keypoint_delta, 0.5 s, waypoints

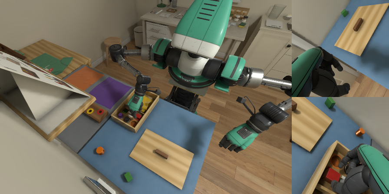R -69 689 435, -1 100 1, -52 1 -85, 18, tips 15 24 124, 15 70 125, 6 43 72, -10 41 62, -22 39 57. L 346 608 222, -1 100 0, 88 1 47, 18, tips 15 -24 124, 15 -70 126, 7 -43 74, -10 -40 66, -22 -39 59. Base. Camera 1534, -2 77 64, 100 3 0

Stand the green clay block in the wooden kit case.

R500481499501499504497500497t500498500i500501500m500501503r500499503l500500502 L500500500504500502496500498t499499500i500500500m500500500r500500500l500500500 B500500500
